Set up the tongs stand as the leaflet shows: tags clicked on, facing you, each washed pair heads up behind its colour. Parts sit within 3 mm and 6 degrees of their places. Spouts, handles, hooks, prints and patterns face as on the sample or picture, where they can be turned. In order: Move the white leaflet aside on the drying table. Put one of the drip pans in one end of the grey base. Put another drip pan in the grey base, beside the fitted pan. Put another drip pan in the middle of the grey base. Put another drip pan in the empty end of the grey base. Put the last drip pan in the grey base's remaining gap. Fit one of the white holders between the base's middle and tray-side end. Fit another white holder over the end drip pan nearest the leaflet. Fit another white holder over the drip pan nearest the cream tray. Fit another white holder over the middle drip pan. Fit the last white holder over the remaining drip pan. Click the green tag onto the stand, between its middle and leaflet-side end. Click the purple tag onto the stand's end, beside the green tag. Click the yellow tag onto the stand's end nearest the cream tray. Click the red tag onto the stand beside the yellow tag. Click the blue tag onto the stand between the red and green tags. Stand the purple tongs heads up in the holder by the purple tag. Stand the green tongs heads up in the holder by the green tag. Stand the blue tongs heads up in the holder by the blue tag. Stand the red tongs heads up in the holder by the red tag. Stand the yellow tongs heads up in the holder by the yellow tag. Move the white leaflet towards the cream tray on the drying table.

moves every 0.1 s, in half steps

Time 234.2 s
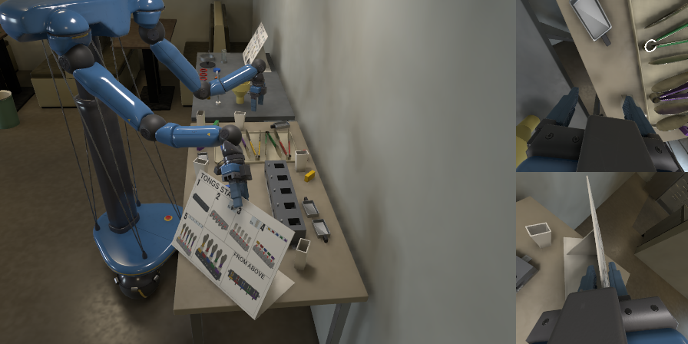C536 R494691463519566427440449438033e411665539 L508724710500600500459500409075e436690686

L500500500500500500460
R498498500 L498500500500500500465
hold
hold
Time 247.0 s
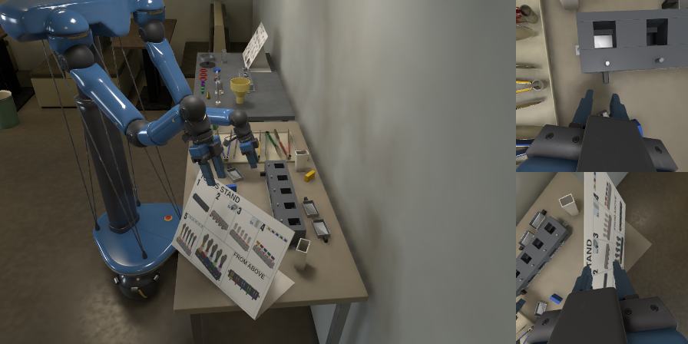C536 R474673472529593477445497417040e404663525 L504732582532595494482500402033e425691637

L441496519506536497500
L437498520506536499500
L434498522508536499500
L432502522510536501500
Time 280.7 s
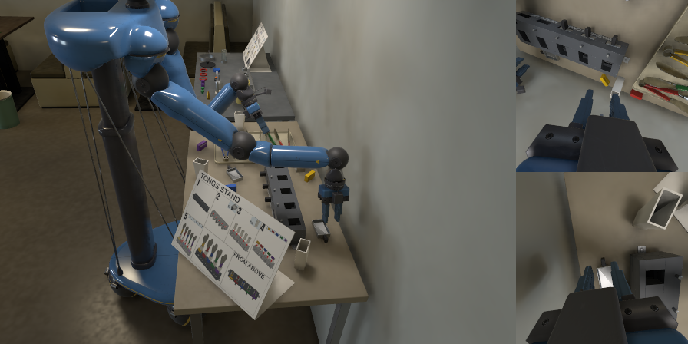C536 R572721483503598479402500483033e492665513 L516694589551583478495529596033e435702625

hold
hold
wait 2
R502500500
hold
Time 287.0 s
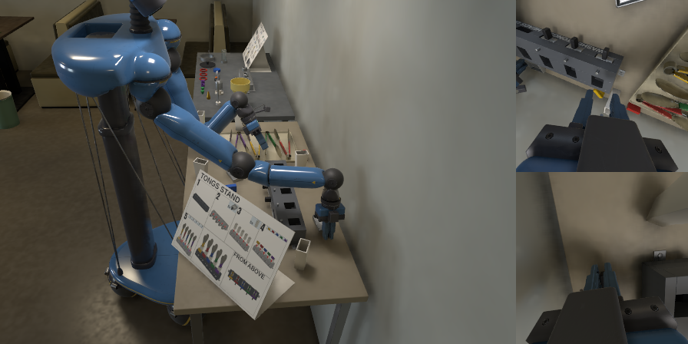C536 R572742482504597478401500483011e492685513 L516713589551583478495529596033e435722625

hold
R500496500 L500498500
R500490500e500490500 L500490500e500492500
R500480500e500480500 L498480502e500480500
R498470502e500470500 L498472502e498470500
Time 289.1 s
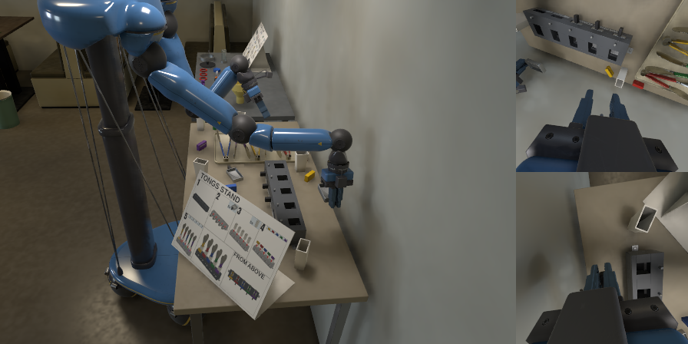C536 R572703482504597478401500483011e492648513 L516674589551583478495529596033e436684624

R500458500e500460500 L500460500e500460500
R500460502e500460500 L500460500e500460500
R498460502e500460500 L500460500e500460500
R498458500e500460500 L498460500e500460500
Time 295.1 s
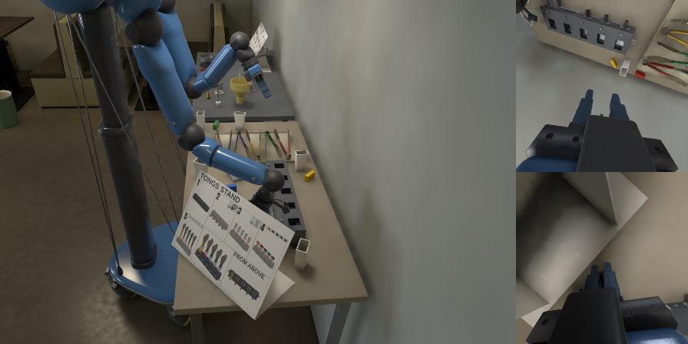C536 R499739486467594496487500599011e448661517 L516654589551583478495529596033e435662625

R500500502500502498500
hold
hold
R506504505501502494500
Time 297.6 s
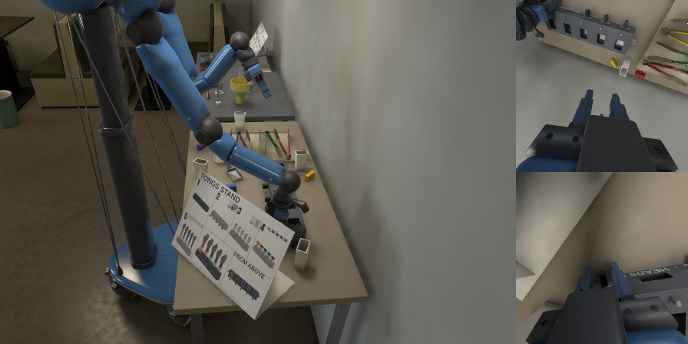C536 R520743489478597498490500600033e464653514 L516654589551583478495529596033e435662625

hold
hold
R498494500
R498484500
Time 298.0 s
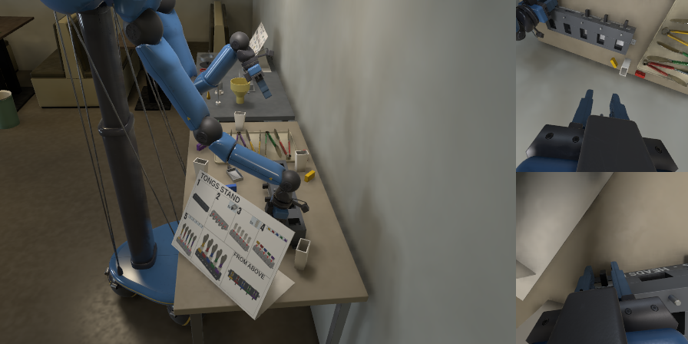C536 R520742489478597498490500600033e463653514 L516654589551583478495529596033e435662625

R493472505500496500500
R486462517502490498500
R474464533504482498500
R466474553506472499500
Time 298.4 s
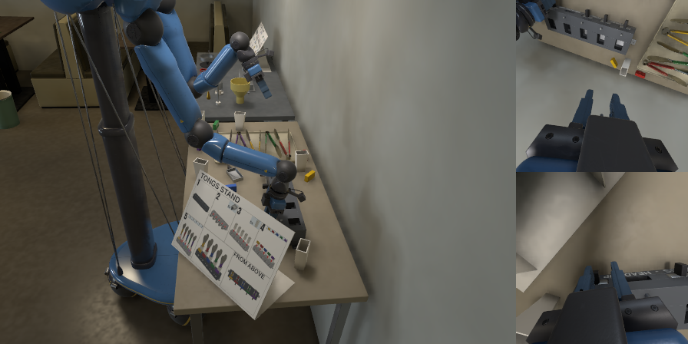C536 R516734495479598498480498598033e455658518 L516654589551583478495529596033e435662625

R463484564506466499500
R462488568506464497500
R464490571508464497500
R464490571508464497500
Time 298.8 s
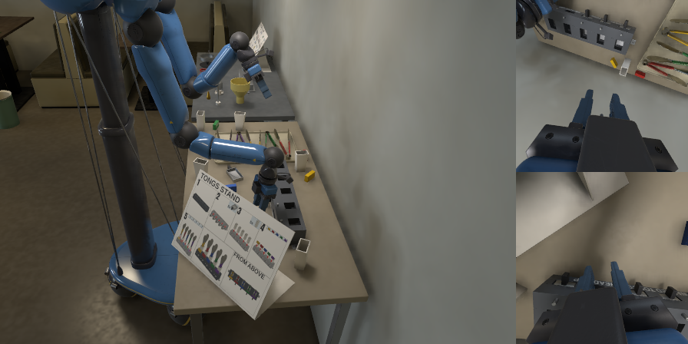C536 R508732510483598497454494588033e441663525 L516654589551583478495529596033e435662625

R466492571506464497500
R468494573506462497500
R468494573506462497500
R468494573506464497500
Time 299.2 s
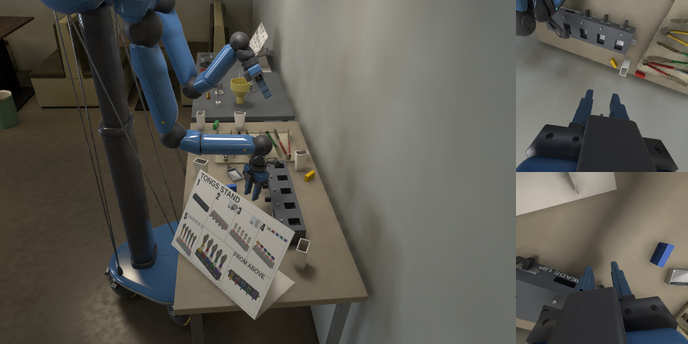C536 R501730526486599497430493571033e430666529 L516654589551583478495529596033e435662625

R470496573506464497500
R472498573506464497500
R472500573506464497500
R472500575506464497500
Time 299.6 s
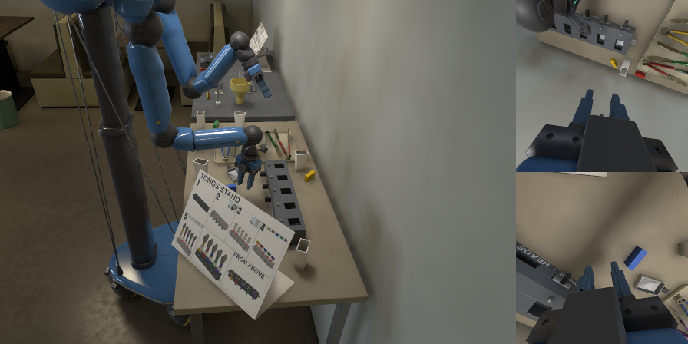C536 R494730543490599498413492548033e422667530 L516654589551583478495529596033e435662625

R474500576506464497500
R474502574506464497500
R474504574504464496500
R474506576504464496500
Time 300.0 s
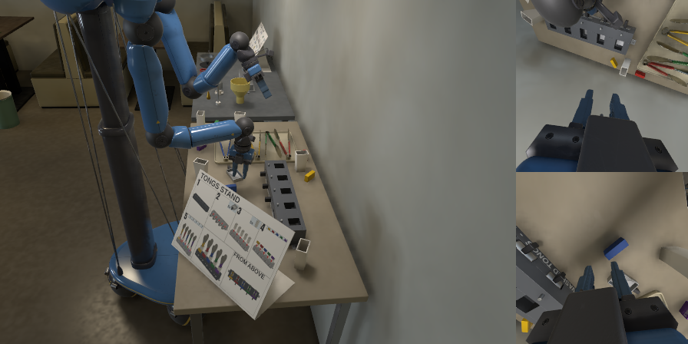C536 R488730559493600498403494522033e419667530 L516653589551583478495529596033e435662625

R476508574504464496500
R476510572504464496500
R478510572505464494500
R476510572502464496500
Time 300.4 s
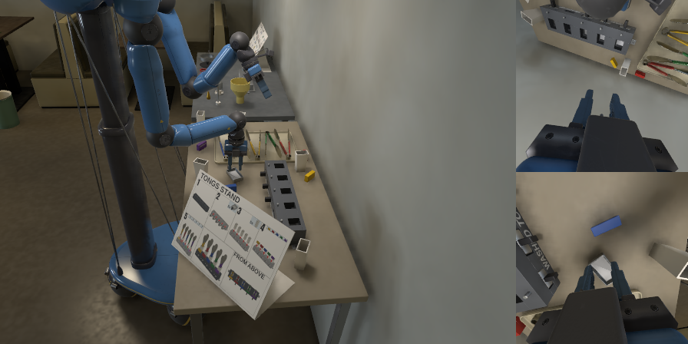C536 R483733576497600499400497493033e419667530 L516654589551583478495529596033e435662625

R476514572502462496500
R478516570502462496500
R479518566502466498500
R481518562502468498500
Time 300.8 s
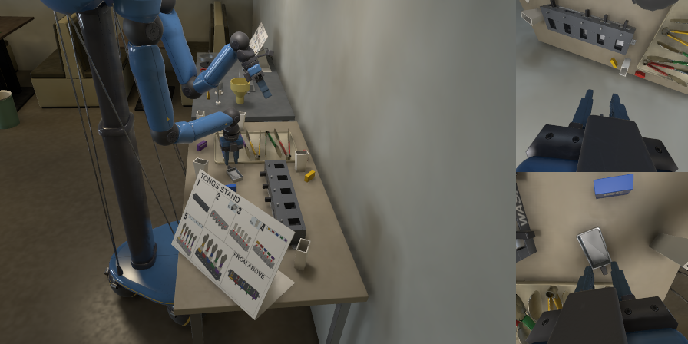C536 R478737591500600500406499466033e422666534 L516653589551583478495529596033e435662625

R482520550500472498500
R488520535500480500500
R492520517502488500500
R497516508
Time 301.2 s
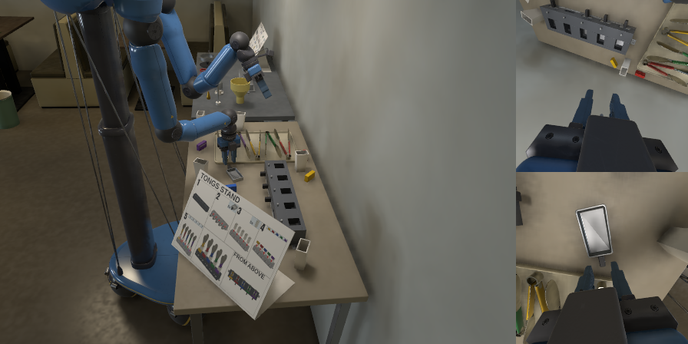C536 R476741598500600500412500453033e425666538 L516654589551583478495529596033e435662625

R498510500
hold
hold
hold
R500504500
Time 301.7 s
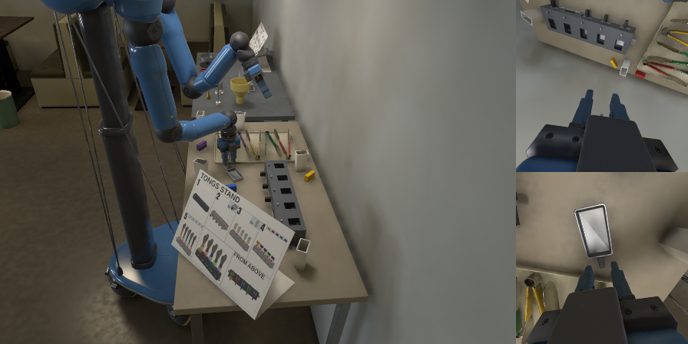C536 R476742597500600500411500454033e425666538 L516653589551583478495529596033e435662625

R500512498
R502520498
R502526498
R500524498
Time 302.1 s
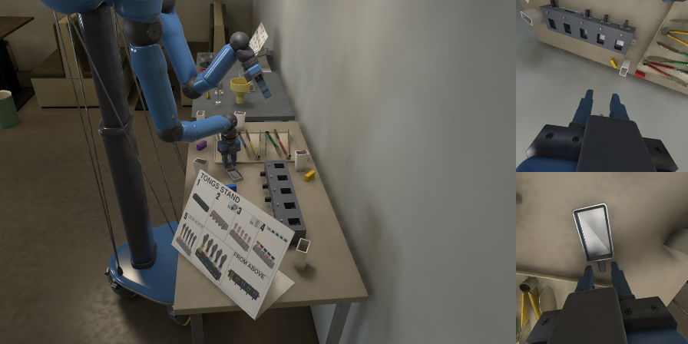C536 R476746597500600500411500454033e425666539 L516653589551583478495529596033e435662625

R500518500
R500512500
R500508500
hold
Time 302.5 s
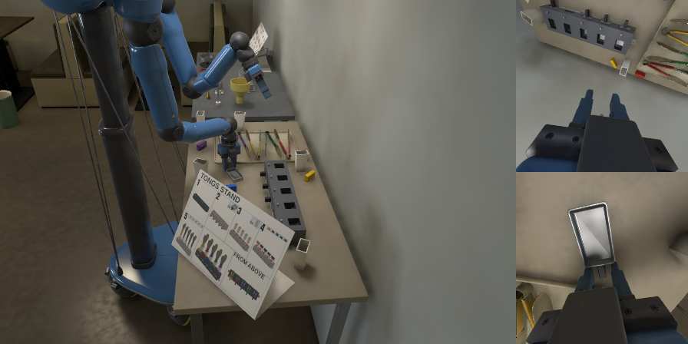C536 R476750597500600500411500454033e426666539 L516654589551583478495529596033e435662625

hold
hold
R500500500500500502467
hold
hold
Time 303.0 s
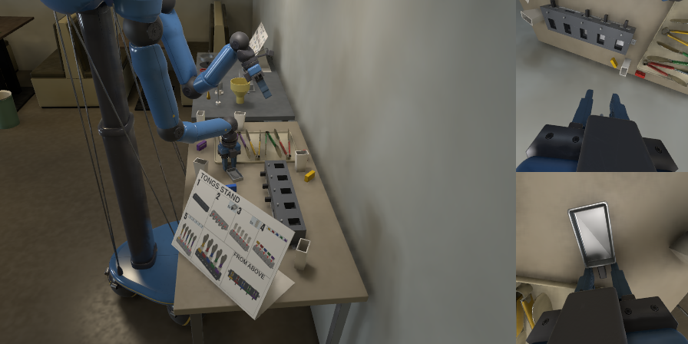C536 R476750597499600500411500454033e426666540 L516653589551583478495529596033e435662625

hold
hold
hold
hold
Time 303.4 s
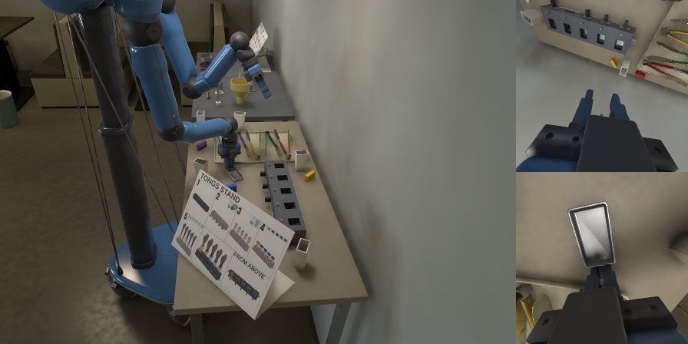C536 R476750597499600500411500454012e426666540 L516654589551583478495529596033e435662625

hold
R498494500
R498484500
R501472492498496500500
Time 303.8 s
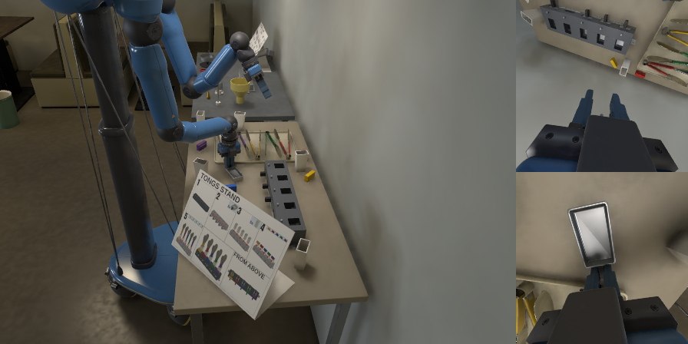C536 R476747597499600500412500453011e426666539 L516654589551583477495529596033e435662625

R505464476498486500500
R505458454500476502500
R505460434500468502500
R506464422500464504500
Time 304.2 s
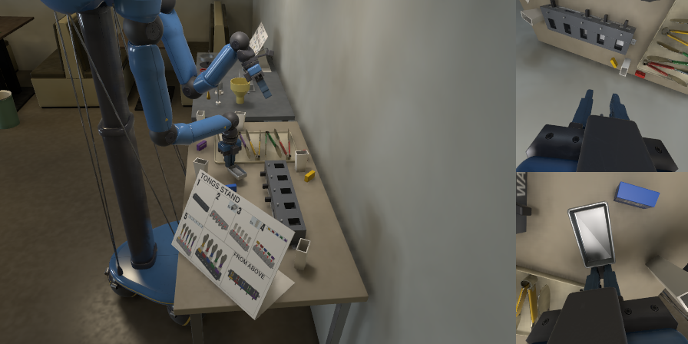C536 R477739585498600500423499436011e421667533 L516654589551583477495529596033e435662625

R509468415497464506500
R510474409497464506500
R510480407497462506500
R511486403497462506500
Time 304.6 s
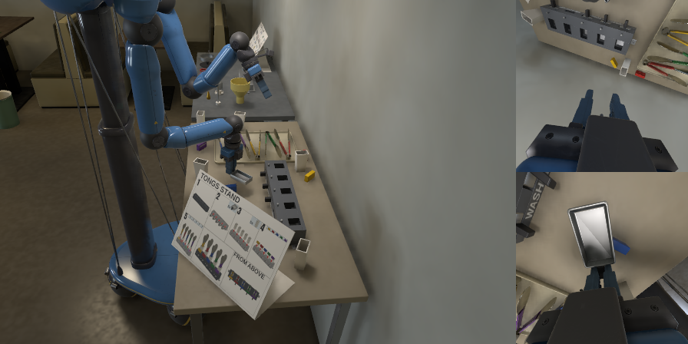C536 R479733565494600498444495417011e414667527 L516654589551583477495529596033e435662625

R513490399499464508500
R515496397499464508500
R517500395499464506500
R521506396501464506500
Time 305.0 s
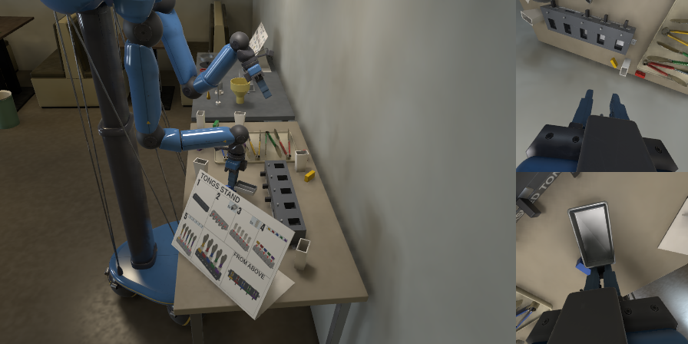C536 R482732542488599497469494405011e411666528 L516653589551583477495529596033e435662625

R525510400501464508500
R529512403501464506500
R530514407504464504500
R532516413504464504500
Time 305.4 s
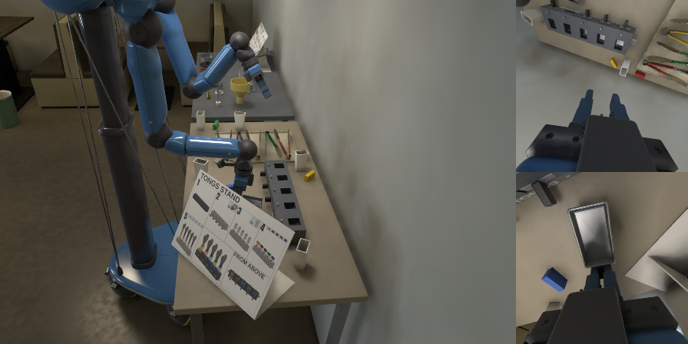C536 R488735521484599497497497400011e417667529 L516654589551583477495529596033e435662625

R532518423504468504500
R531516439504472502500
R529512455504478500500
R523508472502486500500
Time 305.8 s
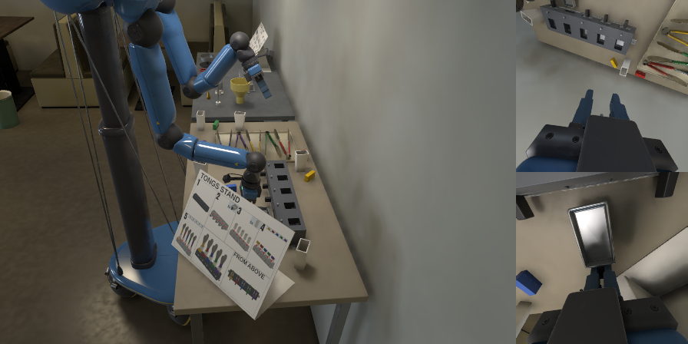C536 R495739509483598498516500401011e427666527 L516654589551583478495529596033e435662625

R517504492
R510500501
hold
R500498500
hold
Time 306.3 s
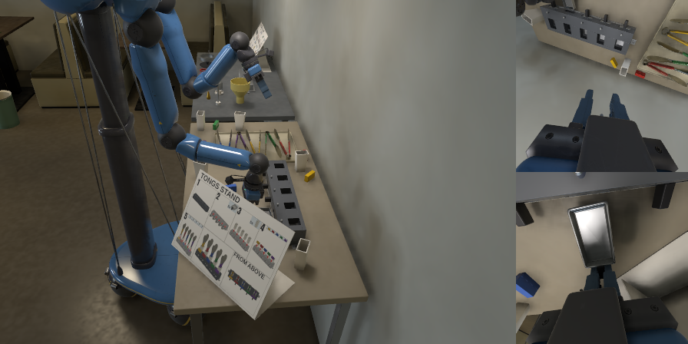C536 R496739509483598497517500401011e430666527 L516653589551583478495529596033e435662625

hold
R504500500
R510502499502500498500
R512500499
R508498499
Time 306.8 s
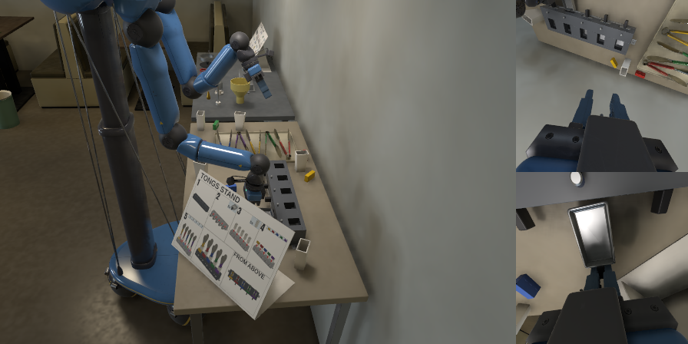C536 R498740508483599498517501401011e431666526 L516654589551583478495529596033e435662625

R506496497
R504494496
R506496499500502498500
R506502503501504494500
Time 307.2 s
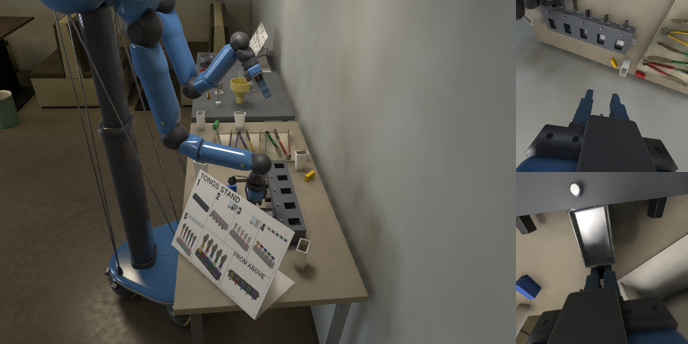C536 R499739508483599498517501401011e432665526 L516654589551583478495529596033e435662625

R507506507499506490500
R507506509499508490500
R503502506501506494500
hold
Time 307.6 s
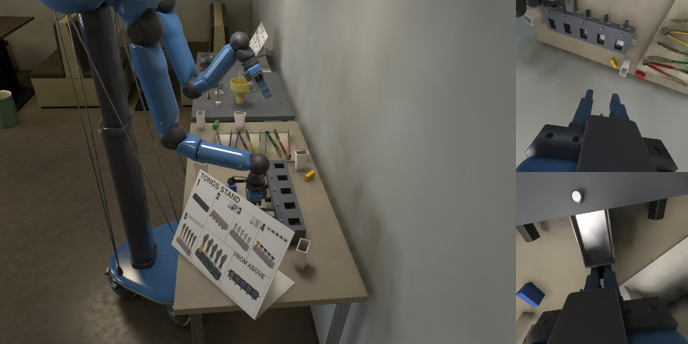C536 R501740509489599499512500401011e431666526 L516654589551583478495529596033e435662625

hold
R506502503501502494500
R511508505501504490500
R517508506501504490500
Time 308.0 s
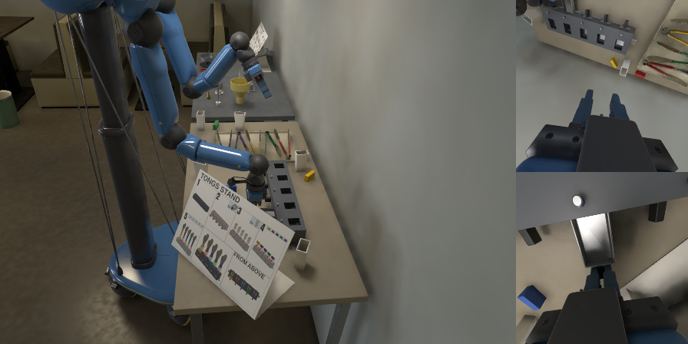C536 R502741510492600499510500401011e430666527 L516654589551583478495529596033e435662625

R524506505501502492500
R534506504501500492500
R544504505501500492500
R550502505
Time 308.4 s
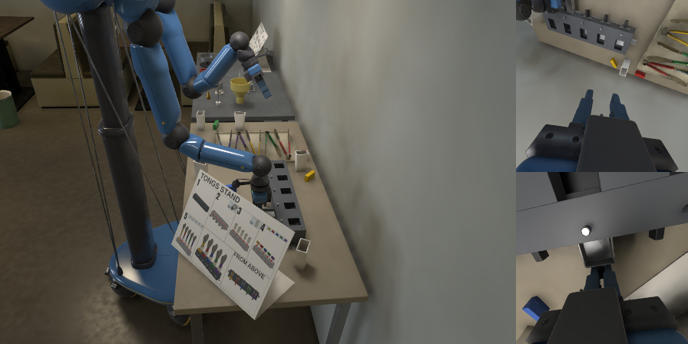C536 R509743511498600500509500400011e434665526 L516653589551583478495529596033e435662625

R550502505500500496500
R544500505
R534498504
R524498503
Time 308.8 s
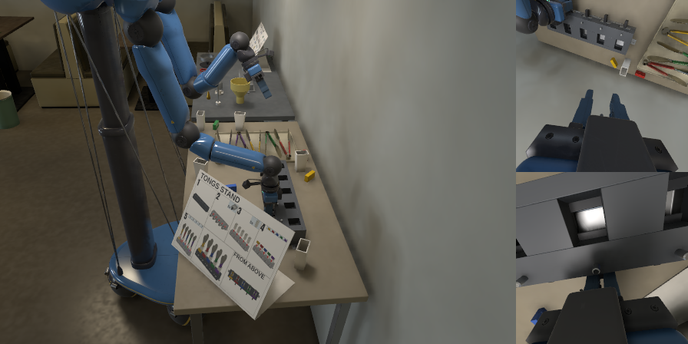C536 R519743512499600500509500400011e443663525 L516654589551583478495529596033e435662625

R514498502
R506498501
hold
R504498500500500498500
